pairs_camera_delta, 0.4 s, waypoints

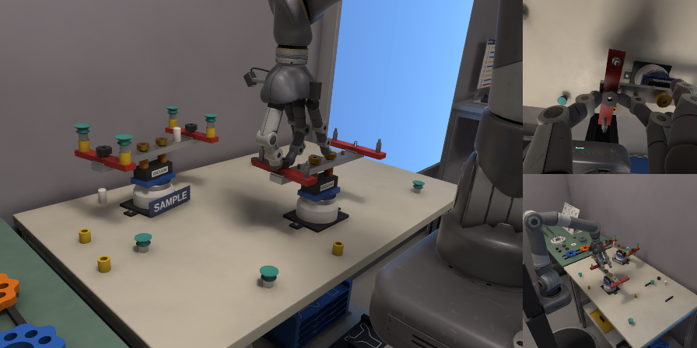R 44 -35 845, -5 94 35, 63 -24 74, 23, tips 0 -24 176, 30 102 173, 0 22 178, -30 107 171. Base. Camera 428, 6 -94 -34

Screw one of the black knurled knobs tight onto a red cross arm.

position x=+0 y=+0 z=+0 rotation rx=+0.4 ry=-6.4 rz=-2.4 grip=-15 thumb thumb_x=+0 thumb_y=+5 thumb_z=-2 index index_x=+0 index_y=-4 index_z=+2 middle middle_x=+0 middle_y=-9 middle_z=-3 ring ring_x=+0 ring_y=+0 ring_z=+0 | base forward=+0 left=+0 turn_left=+0.0
